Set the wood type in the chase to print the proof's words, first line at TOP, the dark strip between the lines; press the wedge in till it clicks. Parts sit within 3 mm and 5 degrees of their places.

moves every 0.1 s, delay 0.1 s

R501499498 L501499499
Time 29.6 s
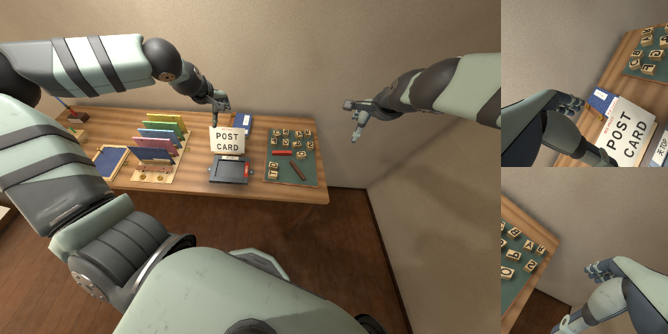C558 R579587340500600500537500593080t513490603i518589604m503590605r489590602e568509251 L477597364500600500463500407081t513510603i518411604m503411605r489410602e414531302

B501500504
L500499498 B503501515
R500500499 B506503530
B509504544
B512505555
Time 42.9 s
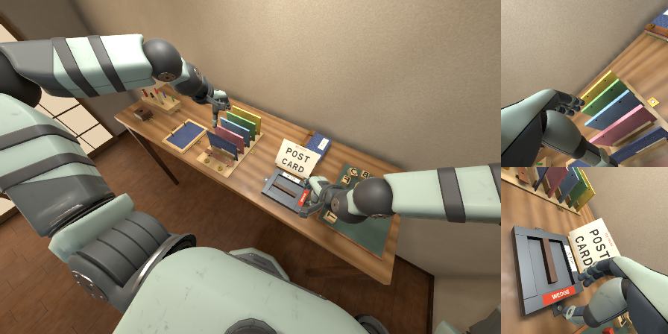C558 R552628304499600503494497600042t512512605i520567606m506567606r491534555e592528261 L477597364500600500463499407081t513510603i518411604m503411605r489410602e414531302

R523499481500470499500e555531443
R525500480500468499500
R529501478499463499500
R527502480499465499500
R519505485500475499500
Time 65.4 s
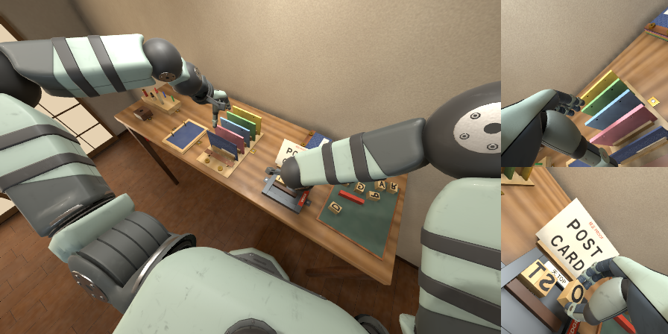C558 R543631320500600500556500583029t513518604i520560605m505560605r491536547e557527275 L477597364500600499463499407081t513510603i518411604m503411605r489410602e414531302

hold
hold
hold
R501505499499500500500
R501511499498500500500
R500512498
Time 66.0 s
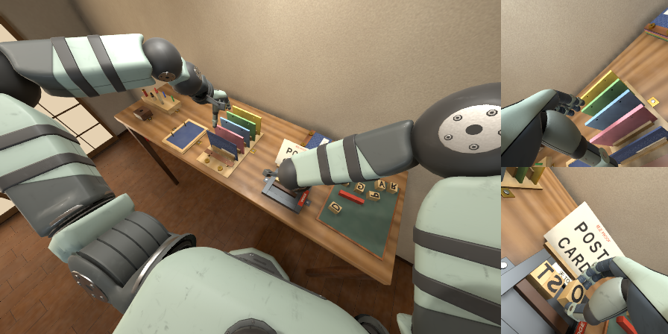C558 R541633321500600500554500584029t513518604i520560605m505560605r491536547e555530277 L477597364500600500463499407081t513510603i518411604m503411605r489410602e414531302

R500510499t500511497r500501500
R500508499
R499505499
R500502501
R501501502t500508499i500496500m500496499
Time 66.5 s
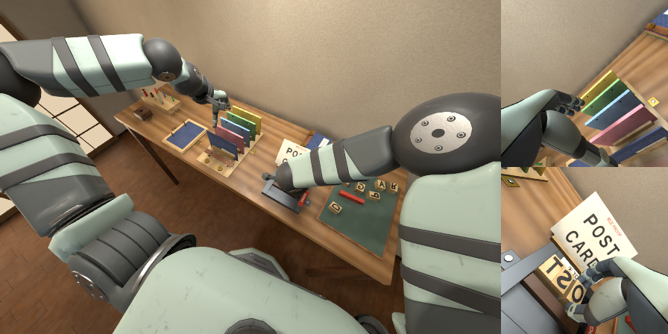C558 R541638321500600499554501584029t512518604i520560605m505560605r491537547e554533279 L477597364500600500463499407081t513510603i518411604m503411605r489410602e414531302

R500500501t500503500i500499500m500499500
Rt500499500i500501500m500501500
R500498498
Rt500499500i500501500m500501500
Ri500501500m500501500
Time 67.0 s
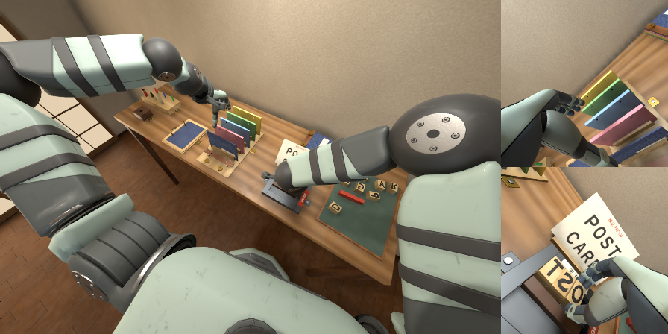C558 R541638322501600499554501584032t512516604i520561605m505561606r491537547e554534279 L477597364500600500463499407081t513510603i518411604m503411605r489410602e414531302

Rt500498500i500502500m500502500
hold
R500497499m500502500r500499503
R500490499i500501500r500498505
R503486498500501499500t501500500i500501500r500498505
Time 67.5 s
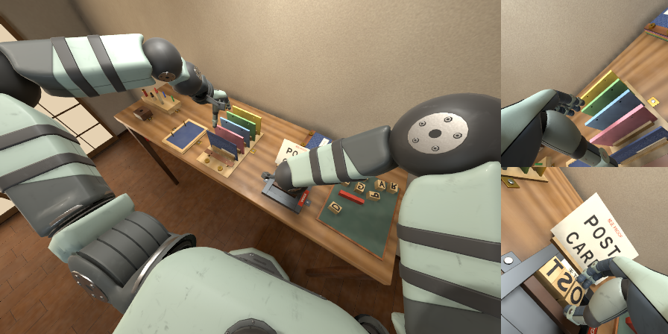C558 R541638322500600499554501584036t512514604i520563605m505564606r491536547e554533279 L477597364500600500463499407081t513510603i518411604m503411605r489410602e414531302

R509488497500504500500r500499505
R517487496500508500500t501498500i500502500m500502499r500499504
R529483494500514500500i500502500
R539483493500520500500m500502500
R544490491500523500500r500500501
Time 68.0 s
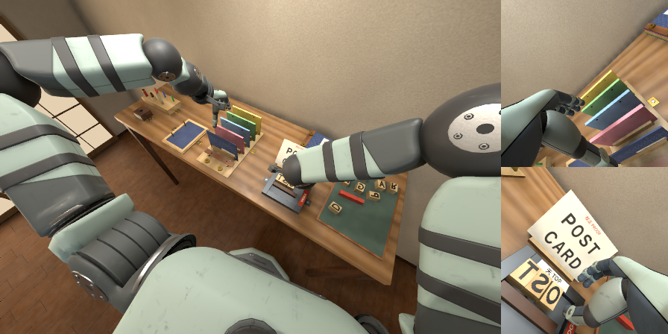C558 R549630320501600499564500577039t513513604i520565605m505566605r492534555e558528275 L477597364500600499463499407081t513510603i518411604m503411605r489410602e414531302

R547497491500524499500
R547500491501524499500
R547500491501524500500
R547499491500524500500
R547500491500524500500e523508499
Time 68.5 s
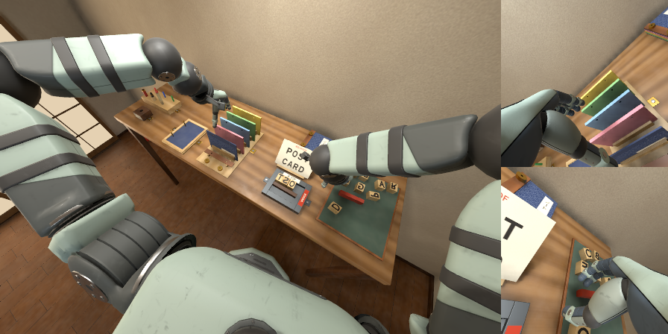C558 R574628316500600499591500540041t513512604i520566605m505567605r492534556e568527273 L477597364500600499463499407081t513510603i518411604m503411605r489410602e414531302

R547500491500523499500e523509499
R546499491500523499500
R546499491501524500500
R543500491501522500500
R537503492500519500500
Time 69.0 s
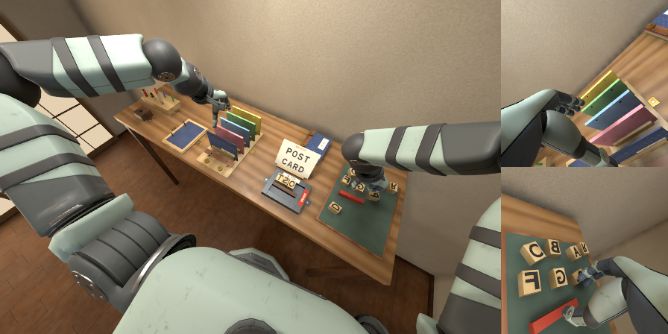C558 R600628312500600499600500495041t513512604i520566605m505567605r492534556e580531271 L477597364500600500463499407081t513510603i518411604m503411605r489410602e414531302

R529505494500515500500
R519505496500509499500
R510504497500505499500
hold
hold
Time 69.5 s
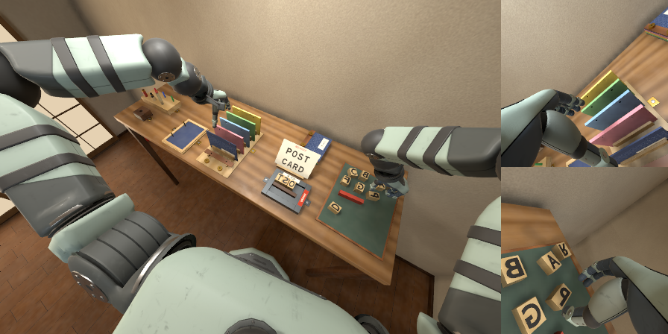C558 R613630309500600499596500471041t513512604i520566605m505567605r492534556e585536272 L477597364500600500463499407081t513510603i518411604m503411605r489410602e413531302

hold
hold
hold
R500500500
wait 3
R500508498501500500500
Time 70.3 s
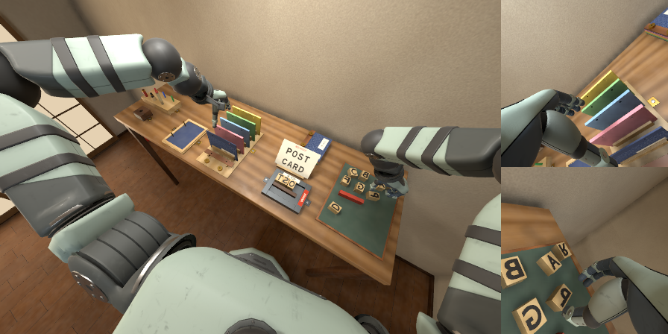C558 R613631309500600499596500471041t513512604i520566605m505567605r492534556e585536272 L477597364500600500463499407081t513510603i518411604m503411605r489410602e414531302

R500515498501500501500
R501516498
R501513499
R500509499
R500507498t500502500i500498500m500498500
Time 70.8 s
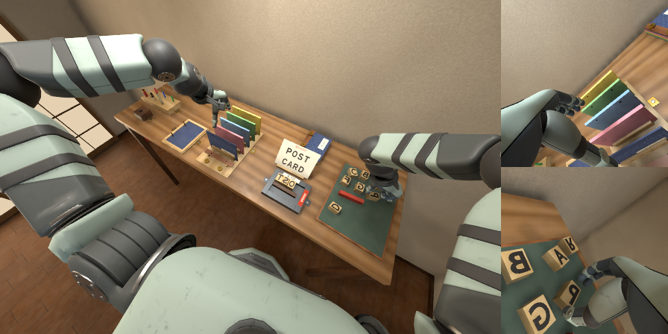C558 R613637309499600500596501471041t513512604i520566605m505567605r492534556e586540274 L477597364500600500463499407081t513510603i518411604m503411605r489410602e413531302

R500504499t500505500i500495500m500495500
R500502499t500509500i500492500m500492500
Rt500504500i500495500m500495500
Rt500499500i500498500m500495500
Rt500502500m500499500
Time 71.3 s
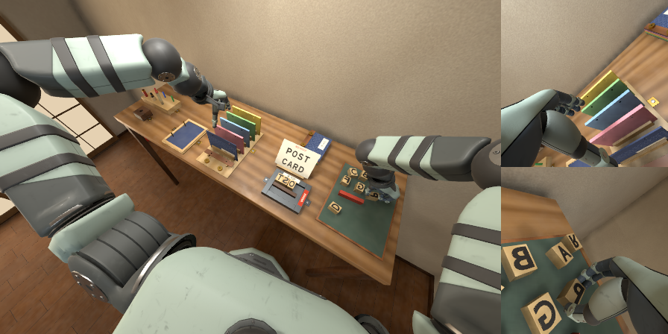C558 R613639309500600500596501471031t513517604i520561605m505561606r492534556e586542275 L477597364500600500463499407081t513510603i518411604m503411605r489410602e414531302

Rt500508499i500497499m500497499r500500498
R500499499t501513498i499496499m500496498
R500492499r500500497
R500485499i499494499m500494498
R494481499500496500500t501511498i500494499r500500498
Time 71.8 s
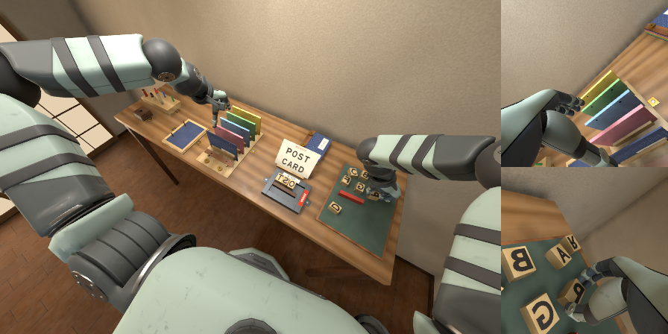C558 R613637309499600500596501471030t513518604i519560605m506560605r492534553e586541274 L477597364500600499463499407081t513510603i518411604m503411605r489410602e413531302

R486480500500492500500r500500498
R473482502501485500500r500500498
R462487503501479500500
R455493504500476500500r500500498
R452498505500474500500
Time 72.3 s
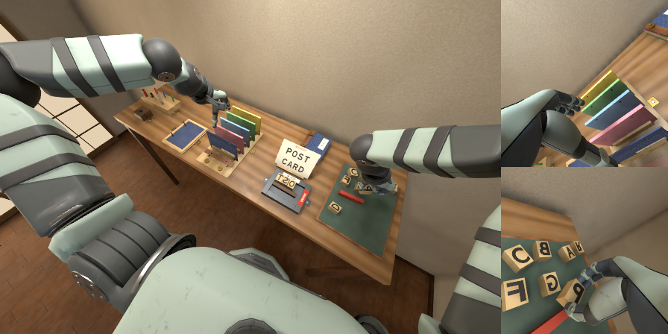C558 R599629311500600501600501497029t513518604i520560605m506560605r492534550e581531271 L477597364500600500463499407081t513510603i518411604m503411605r489410602e414531302

R452500505500473500500e483494503
R452500504501473500500r500501498e483496503
R452499504501474500500e481495503
R453499504500474500500
R452500505500473500500
